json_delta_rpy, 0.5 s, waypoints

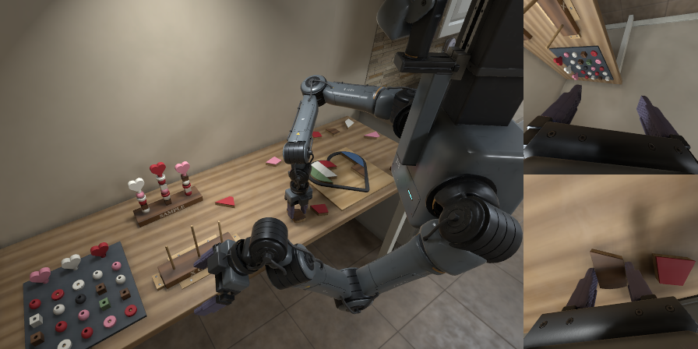R 366 -166 27, 0 0 -100, -85 -53 0, 48. L 578 332 298, 70 11 -71, -27 95 -12, 94. Base. Camera 402 662 903, 9 -76 -64, -99 -11 -1

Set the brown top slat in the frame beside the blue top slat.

{"right": {"position": {"x": -0.2, "y": -0.6, "z": 12.0}, "rotation": {"roll": 0.0, "pitch": 0.0, "yaw": -0.3}, "grip": 0.41}, "left": {"position": {"x": 0.1, "y": -0.1, "z": 0.0}}, "base": {"forward": 0.2, "left": 0.2, "turn_left": 0.0}}
